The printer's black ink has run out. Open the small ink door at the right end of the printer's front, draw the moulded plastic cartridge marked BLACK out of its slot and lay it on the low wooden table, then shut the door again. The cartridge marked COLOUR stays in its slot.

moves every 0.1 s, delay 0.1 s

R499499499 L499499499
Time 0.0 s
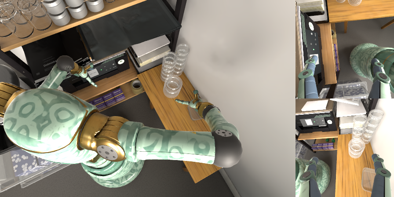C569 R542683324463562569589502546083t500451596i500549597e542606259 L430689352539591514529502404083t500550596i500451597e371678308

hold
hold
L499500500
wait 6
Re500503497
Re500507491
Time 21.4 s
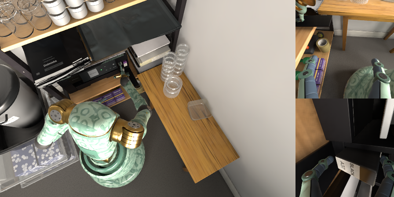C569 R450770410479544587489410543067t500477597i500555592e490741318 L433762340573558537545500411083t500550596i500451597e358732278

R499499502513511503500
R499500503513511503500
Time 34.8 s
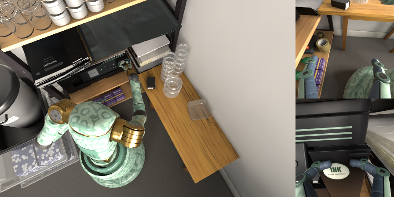C569 R456743416455511588589500545024t500476584i500511584e485744316 L433762339573558537545500411083t500550596i500451597e358732278

R494497510t500516495i500485490
R496498508501500501500t500523489i500478479
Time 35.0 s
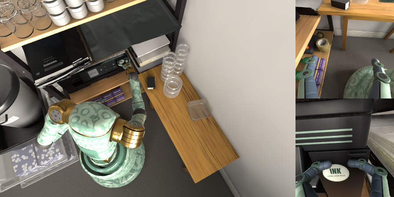C569 R455743417455511588589500546014t500481581i500506580e485743317 L433762339573558537545500411083t500550596i500451597e358732278

Rt500522489i500477478
Rt500516494i500483489
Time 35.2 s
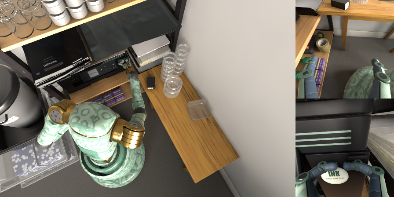C569 R455743418454510588589500546000t500489577i500497573e485742318 L433762339573558537545500411083t500550596i500451597e358732278

Rt500515495i500488502
R499498504t500496508i500519517
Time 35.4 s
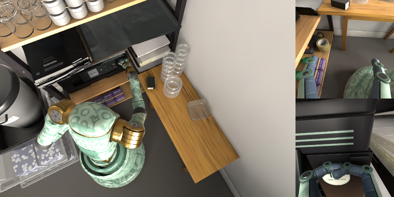C569 R454743418454510588589500546000t500493578i500489568e486742318 L433762339573558537545500411083t500550596i500451597e358732278

R501498500t500483507i500531516
R503498495t500471507i500539520
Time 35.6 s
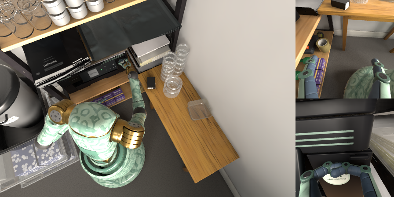C569 R455743417454510588589500546000t500491581i500496574e486743317 L433762340573558537545500411083t500550596i500451597e358732278

R507498483498500499500t500457510i500547523
R514497470497500498500t500455506i500537514
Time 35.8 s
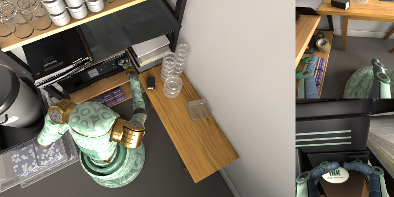C569 R456742415454512588589500546045t500467588i500523590e486745315 L433762340573558537545500411083t500550596i500451597e358732278

R519493462494501497500t500479506i500525506
R521491459491501495500t500497504i500512501
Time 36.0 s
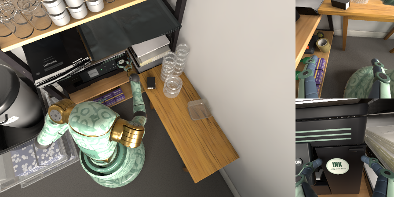C569 R459742409455514588589500546083t500446592i500542597e487748308 L433762340573558537545500411083t500550596i500451597e358732278

R521490460489500494500t500507505
R519490463490500495500
